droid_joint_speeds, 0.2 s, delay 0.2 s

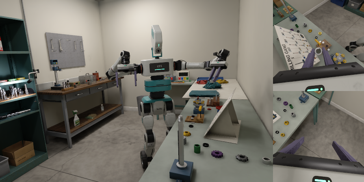R joints 79 56 -46 94 -114 103 35, 570 -382 1120, 46 -7 -88, -14 -99 0, 128. L joints 83 53 -57 66 -74 92 -52, 588 309 1101, 23 -57 -79, -93 -38 0, 33. Torso joints 378. Base. Camera 1921 -491 1325, -97 13 -19, 15 99 -7

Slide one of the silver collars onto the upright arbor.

[0.00, -0.01, 0.00, -0.01, 0.00, 0.00, -0.01, 0.00, 0.00, -0.01, 0.00, -0.02, 0.00, 0.00, -0.01, 1.00, 0.000, 0.042, 0.000, -0.20]
